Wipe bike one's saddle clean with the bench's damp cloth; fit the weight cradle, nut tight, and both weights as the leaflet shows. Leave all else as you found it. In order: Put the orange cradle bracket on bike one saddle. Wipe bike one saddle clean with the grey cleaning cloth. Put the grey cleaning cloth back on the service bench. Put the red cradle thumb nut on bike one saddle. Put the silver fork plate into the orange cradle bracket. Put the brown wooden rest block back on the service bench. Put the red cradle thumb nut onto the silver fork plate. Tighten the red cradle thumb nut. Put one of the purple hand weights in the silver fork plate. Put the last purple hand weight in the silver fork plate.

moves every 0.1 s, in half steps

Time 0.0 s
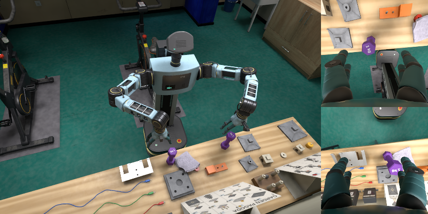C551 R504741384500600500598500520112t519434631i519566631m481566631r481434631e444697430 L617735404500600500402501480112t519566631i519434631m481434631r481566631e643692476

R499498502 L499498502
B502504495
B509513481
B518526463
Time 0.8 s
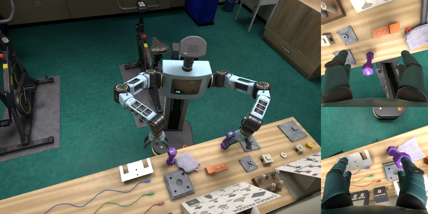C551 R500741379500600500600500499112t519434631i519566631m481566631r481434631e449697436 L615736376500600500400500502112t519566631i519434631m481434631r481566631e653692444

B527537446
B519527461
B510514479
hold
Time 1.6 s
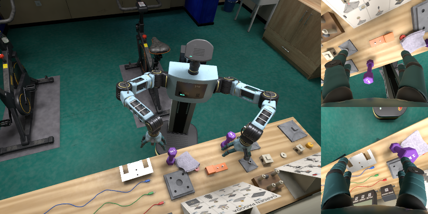C551 R497741378500600500599500489112t519434631i519566631m481566631r481434631e453697441 L610735364501600500401501511112t519566631i519434631m481434631r481566631e657692424

hold
hold
hold
L500518506500476500500t500492500i500508500m500508500r500492500
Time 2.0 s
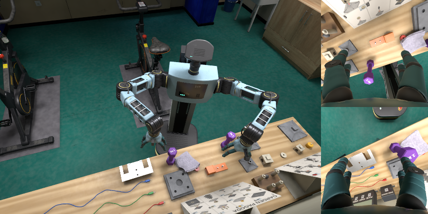C551 R497741378500600500599500489112t519434631i519566631m481566631r481434631e453697440 L610735364501600500401501511112t519566631i519434631m481434631r481566631e657692424

L500540506500452500500t500488500i500512500m500512500r500488500
L502564509500422500500t500488500i500512500m500512500r500488500
L503578511500404500500t500489500i500511500m500511500r500489500
L504586514500392500500t500489500i500511500m500511500r500489500
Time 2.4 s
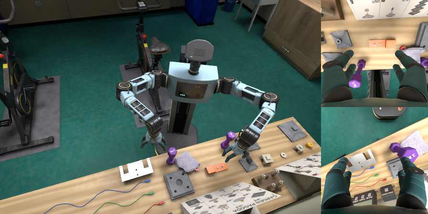C551 R497741378500600500599500489112t519434631i519566631m481566631r481434631e453697440 L611745365501600500405501469087t519551631i519448631m481448631r481552631e658694424

L502592515500388500500t500489500i500511500m500511500r500489500e512522502
L502592515500386500500t500489500i500511500m500511500r500489500e510522501
L502592515500386500500t500498500i500503500m500503500r500497500e505520497
L502592515500384500500t500490499i500516499m500516499r500484499e506520500
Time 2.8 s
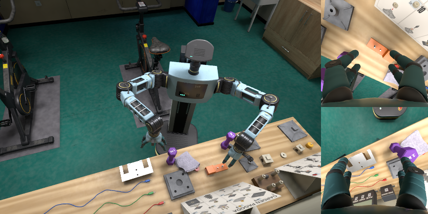C551 R497741378500600500599500489112t519434631i519566631m481566631r481434631e453697440 L611760367501600501441501419067t519541631i519458631m481458631r481543631e661698425

L502592515500384500500t500497500i500504500m500504500r500496500
L502592515500384500500t500498500i500502500m500502500
L502590515500388500500i500498500m500498500r500502500
L503578511500402500500t500501500
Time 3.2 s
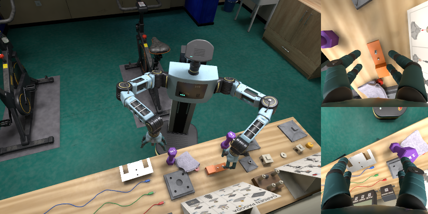C551 R497741378500600500599500489112t519434631i519566631m481566631r481434631e453697440 L611775369500600501501501400060t519538631i519462631m481462631r481538631e661702424

L503564511500420500500
L502540509500450500500
L500520506498474499500
hold
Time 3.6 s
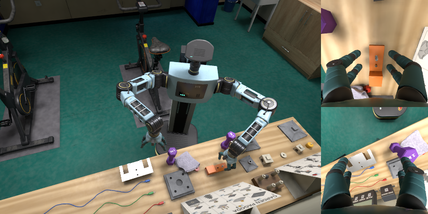C551 R497741378500600500599500489112t519434631i519566631m481566631r481434631e453697440 L611782370500600500530500404060t519538631i519462631m481462631r481538631e661705424

hold
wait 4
L501496504
hold
hold
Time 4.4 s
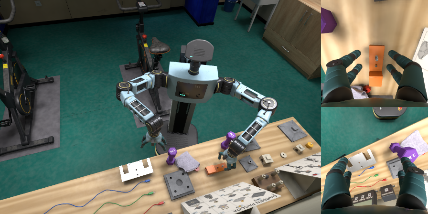C551 R497741378500600500599500489112t519434631i519566631m481566631r481434631e453697440 L612782370501600500530500405060t519538631i519462631m481462631r481538631e661705424

L499498502
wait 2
L499526498500502500500
L497552495500504500500
L497566495500506500500
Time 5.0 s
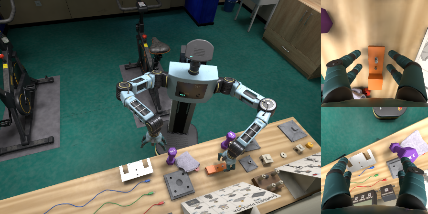C551 R497741378500600500599500489112t519434631i519566631m481566631r481434631e453697440 L611787369501600500529500404060t519538631i519462631m481462631r481538631e661706423

L499560498499504502500
L500538500
hold
hold
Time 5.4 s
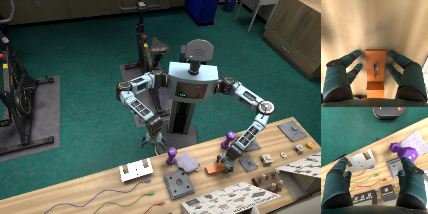C551 R497741378500600500599500489112t519434631i519566631m481566631r481434631e453697440 L611793369500600500527500404060t519538631i519462631m481462631r481538631e659709421

hold
L499500502
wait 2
Rt500506500i500494500m500494500r500506500 Lt500494500i500506500m500506500r500494500
Rt500512500i500488500m500488500r500512500 Lt500488500i500512500m500512500r500488500
Rt500512500 Lt500488500m500512500r500488500
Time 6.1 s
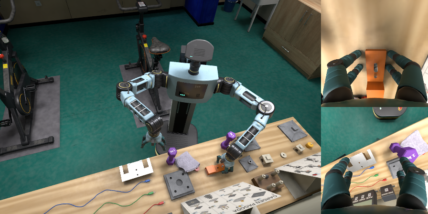C551 R497741378500600500599500489105t519440632i519561632m481561632r481439632e453697440 L611793369500600500527500404052t519534631i519466631m481466631r481534631e659709421

Rt500511500i500489500m500489500r500511500 Lt500495500i500505500m500504500r500496500
Rt500511500i500489500m500489500r500511500 Lt500493498i500512497m500512497r500487497
Rt500501500i500499500m500499500r500501500 Lt500484495i500526491m500525491r500474491
Rt500507501i500489501m500489501r500511501 Lt500478492i500535485m500535485r500464485
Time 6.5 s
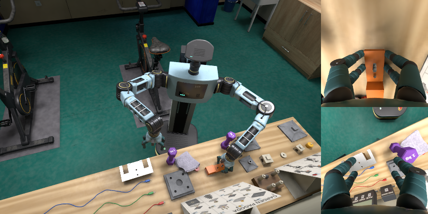C551 R497741378500600500599500489081t519452631i519549632m481549632r481451632e453697440 L611793369500600500527500404040t519528631i519472631m481473631r481529631e659709421

Rt500504500i500497500m500497500r500503500
Rt500503499i500497499m500497499r500503499 Lm500533486
Rt500501499i500499499m500499499r500501499
Rt500508499i500486499m500486499r500514499
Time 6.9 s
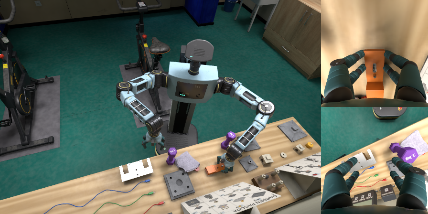C551 R497741378500600500599500489074t519455631i519545631m481545631r481455631e453697440 L611793369500600500528500404039t519527630i519472631m481473631r481528631e659709421

Rt500501500i500499500m500499500r500501500
R503500503500496500500i500501500m500501500r500499500 L499494502
R520500502500474500500t500496500 L499472502
R541502502500448500500 L499442502e503474505
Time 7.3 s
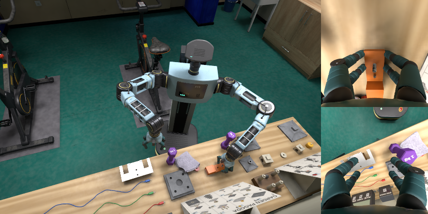C551 R498741378500600500600500496071t519456631i519543631m481543631r481457631e453697440 L611792369500600500528500404039t519527630i519472631m481473631r481528631e659709422

R566502503500416500500 L499408502
R584504505500394500500 L499384502
R594504506500382500500 L499366504
R599506505498376499500 L499360502
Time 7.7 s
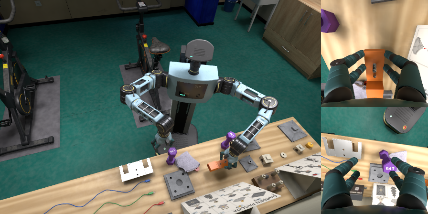C551 R511742378499600501586500551072t519456631i519544631m481544631r481456631e459697435 L611774369500600500528500404039t519527630i519472631m481473631r481528631e661703424

R599504505499374498500 L499360502
R599504505499374498500 L501364502500498500500
R597506504501374498500 L511376503500484500500e500460515
R597506504501374498500 L525394506502464501500e505466518
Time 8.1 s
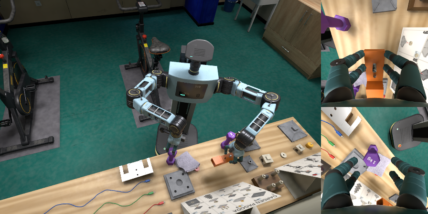C551 R527742379500600500533500594072t519456631i519544631m481544631r481456631e468698429 L612753369501600500531500405038t519527630i519472631m481473631r481528631e662696427

R599506505500374500500 L538420507502434501500e510474522
R599506505499374498500 L546444508499408502500e516484524
R595508504499374498500 L552462509500392500500e521490527
R587516503499378498500 L555470510500384500500
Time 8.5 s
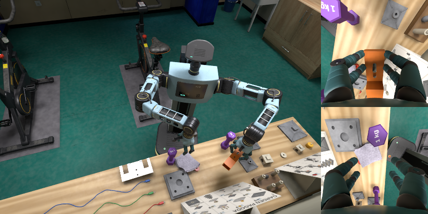C551 R543744379500600501464499593072t519456631i519544631m481544631r481456631e480699424 L620745370500600500573500431038t519527630i519472631m481473631r481528631e665693431

R574540504498398499500 L560476510500382500500
R559568505498424499500 L558476509500384500500
R538600505498456499500 L552480509500398500500
R518620503499478498500 L541482508500418500500
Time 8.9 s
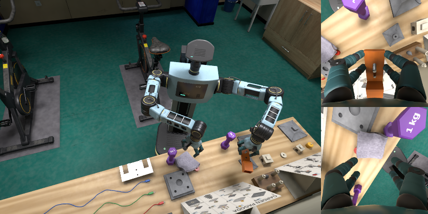C551 R553755379499600501429499570072t519456631i519544631m481544631r481456631e489704421 L629742371500600501599500487038t519527630i519472631m481473631r481528631e669693436

R503634503 L525488506500448500500
R497636503
R496620505 L501494502498490499500
R497598503
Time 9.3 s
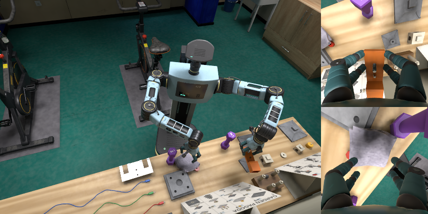C551 R553776379500600501428499569072t519456631i519544631m481544631r481456631e489714420 L632741371500600501600500504038t519527630i519472631m481473631r481528631e670694437

R497560503
R499530504
hold
hold
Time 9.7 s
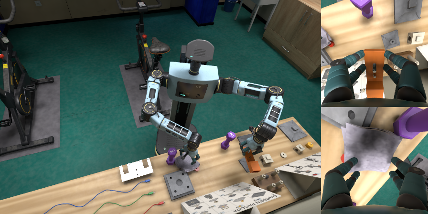C551 R553782379500600500428500569072t519456631i519544631m481544631r481456631e489717420 L632741371500600501600500504038t519527630i519472631m481473631r481528631e670694437

hold
hold
hold
R497498503
R494498505 L497494503
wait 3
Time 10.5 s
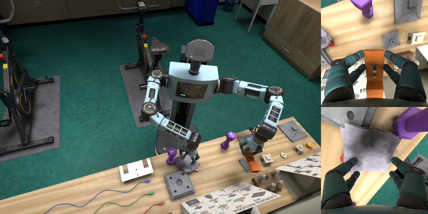C551 R553782379500600500428500569072t519456631i519544631m481544631r481456631e488717420 L632741371500600501600500504038t519527630i519472631m481473631r481528631e670694437

L497496503
hold
R499502502
R498522499
R497546495
R497556495
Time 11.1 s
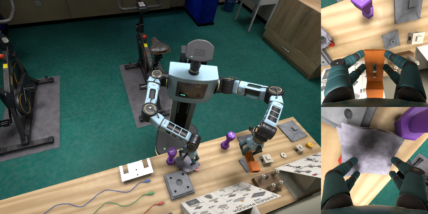C551 R553786379500600501428500569072t519456631i519544631m481544631r481456631e489719420 L632741371500600501600500504038t519527630i519472631m481473631r481528631e670694437

R497550497
R498534501
R497516503
hold
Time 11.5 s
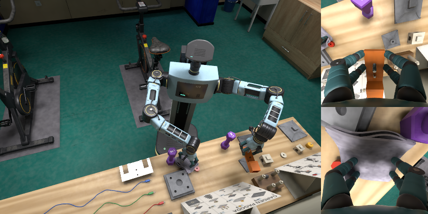C551 R553791378500600501428500569072t519456631i519544631m481544631r481456631e490722420 L632741371500600501600500504038t519527630i519472631m481473631r481528631e670694437

hold
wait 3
Rt500505500i500495500m500495500r500505500
hold
Rt500505500
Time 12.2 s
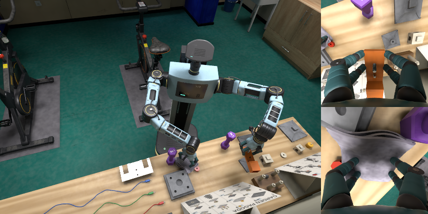C551 R553791378500600500428500569065t519460631i519541631m481541631r481459631e490722420 L632741371500600501600500504038t519527630i519472631m481473631r481528631e670694437

Rt500505500i500495500m500495500r500505500
Rt500505500i500495500m500495500r500505500
Rt500505500i500495500m500495500r500505500
Rt500505500i500495500m500495500r500505500
Rt500505500i500495500m500495500r500505500
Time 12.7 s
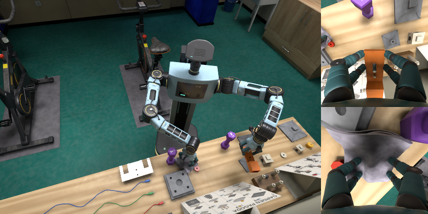C551 R553791378500600500428500569057t519464631i519537631m481536631r481463631e490722420 L632741371500600501600500504038t519527630i519472631m481473631r481528631e670694437

Rt500505500i500495500m500495500r500505500
Rt500505500i500495500m500495500r500505500
Rt500505500i500495500m500495500r500505500
Rt500505500i500495500m500495500r500505500
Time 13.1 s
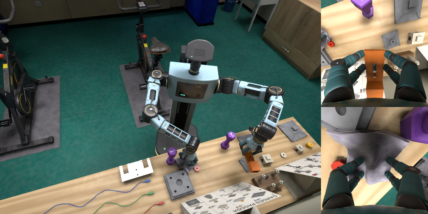C551 R553791378500600500428500569047t519469631i519533631m481532631r481467631e490722420 L632741371500600501600500504038t519527630i519472631m481473631r481528631e670694437

Rt500505500i500495500m500495500r500505500
Rt500505500i500495500m500495500r500505500
Rt500505500i500495500m500494500r500505500
Rt500505500i500495500m500494500r500505500
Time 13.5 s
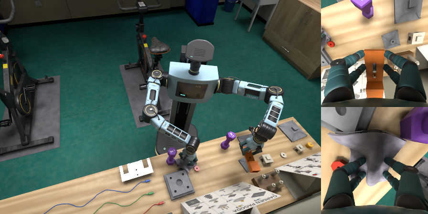C551 R553791378500600500428500569039t519474631i519529631m481528631r481471631e490722420 L632741371500600501600500504038t519527630i519472631m481473631r481528631e670694437

Rt500505500i500494500m500494500r500505500
Rt500505500i500494500m500494500r500505500
Rt500505500i500494500m500494500r500505500
Rt500505500i500494500m500494500r500505500
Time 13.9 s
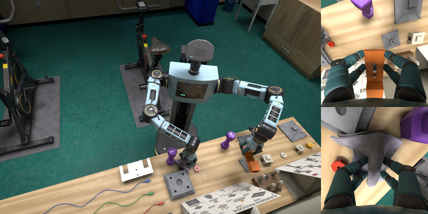C551 R553791378500600500428500569027t519480631i519523631m481521632r481477631e490722420 L632741371500600501600500504038t519527630i519472631m481473631r481528631e670694437

Rt500505500i500494500m500494500r500505500
Rt500505500i500494500m500494500r500505500
Rt500505500i500494500m500493500r500506500
Rt500506500i500493500m500493500r500506500
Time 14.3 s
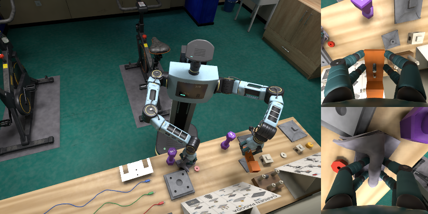C551 R553791378500600500428500569018t519484632i519518632m481516632r481481631e490722420 L632741371500600501600500504038t519527630i519472631m481473631r481528631e670694437

Rt500506499i500493499m500493499r500506499 Lt500481494m500533485r500466485
Ri500492499m500492499r500507500
Rt500501499i500496498m500491498r500507499
Ri500497499m500496499
Rt500506498i500490496m500490496r500509496
Rt500515494i500477489m500477488r500523489
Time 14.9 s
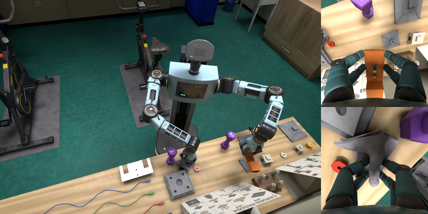C551 R553791378500600500428500569013t519486631i519515632m481512633r481484632e490722420 L632741371500600501600500504039t519527630i519472631m481473631r481528631e670694437

Rt500523488i500466480m500466478r500534480
Rt500524486i500464477m500464475r500536477
Rt500523487m500465476 L494496479
Ri500466478m500466477r500535478 L486496437
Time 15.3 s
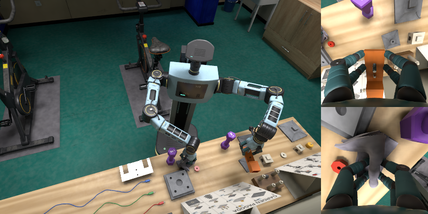C551 R553791378500600500428500569007t518488630i519512630m481509631r481486631e490722420 L632741371500600501600500504039t519527630i519472631m481473631r481528631e670694437

L477496395e421478424
L473496369496500499500e394484407
L475496384e401494420
L482496428e433502446
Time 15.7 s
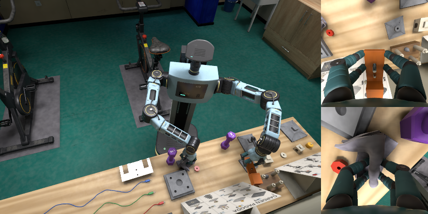C551 R553791378500600501428500569007t518488630i519512630m481509631r481486631e490722420 L628741353500600502600500504039t519527630i519472631m481473631r481528631e656691424

Le468500476
L498496493
R499486504 L500494500496500501500
R497458503
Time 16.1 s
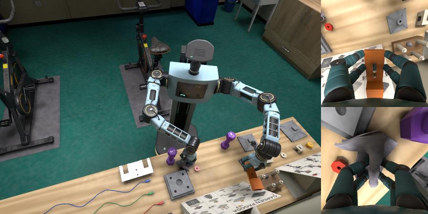C551 R553791378500600500428500569007t518488630i519512630m481509631r481486631e490722420 L628741348500600500600500504039t519527630i519472631m481473631r481528631e652691421

R498424501
R498392501
R499372504
R499362504
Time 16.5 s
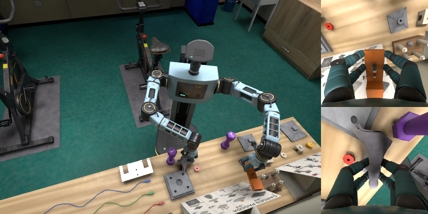C551 R553777378500600500428500569007t518488630i519512630m481509631r481486631e488715420 L627741348500600500600500504039t519527630i519472631m481473631r481528631e652691421

R499358504
R499358502
R497358503e515430507 L497496503
R495360503
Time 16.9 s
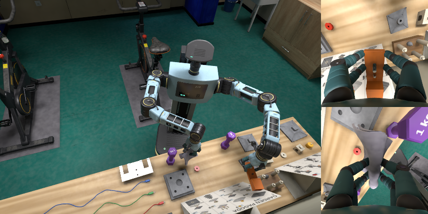C551 R553754378500600500428500569007t518488630i519512630m481509631r481486631e489705421 L628741348500600500600500504039t519527630i519472631m481473631r481528631e652691421

R482372503500514500500
R464392502500542500500
R441420501500574500500
R421446499500598500500
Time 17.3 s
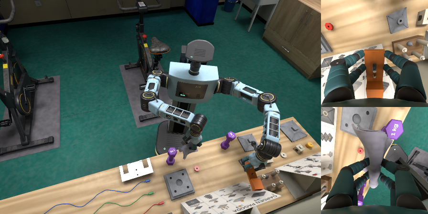C551 R549736378500600500441500581007t518488630i519512630m481509631r481486631e487696423 L628741348500600500600500504039t519527630i519472631m481473631r481528631e652691421

R407464497500614500500
R401474497502622501500
R398478498502624501500
R398480498502626501500
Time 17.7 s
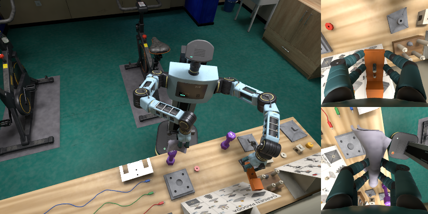C551 R534731377501600500502500600007t517488630i519511630m481509631r481486631e477693427 L627741348500600500600500504039t519527630i519472631m481473631r481528631e652691421

R398480498500626500500
R399478497500626500500
R407480497499616502500
R419484499501600502500
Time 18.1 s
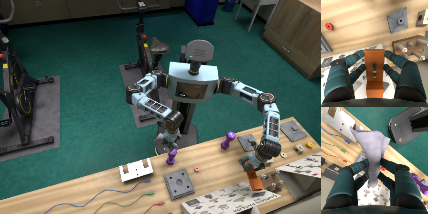C551 R518728376501600500565499576007t517488630i519511630m481509631r481486631e467692432 L627741348500600500600500504039t519527630i519472631m481473631r481528631e652691421

R441488501501572502500
R466492502500542500500
hold
hold
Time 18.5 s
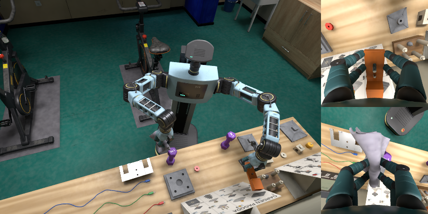C551 R511726375501600500585499553007t517489630i519511630m481509631r481487631e464691434 L627741348500600500600500504039t519527630i519472631m481473631r481528631e652691421

R499498504499504502500
hold
hold
hold
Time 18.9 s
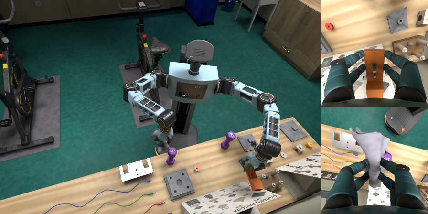C551 R510726375500600500586500551007t517489630i519511630m481509631r481487631e464691434 L627741348500600500600500504039t519527630i519472631m481473631r481528631e652691421

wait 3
B500500498
B500499494
B501499489
B501498484
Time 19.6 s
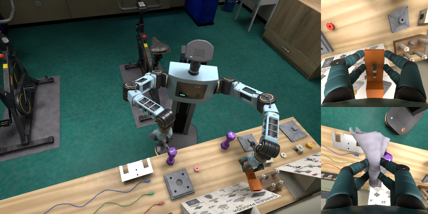C551 R509726376500600500587500550007t517489630i519511630m481509631r481487631e463691435 L625741347500600500600500502039t519527630i519472631m481473631r481528631e651691420

B502498479
B502497475
R497500503 B502497471
B502497466
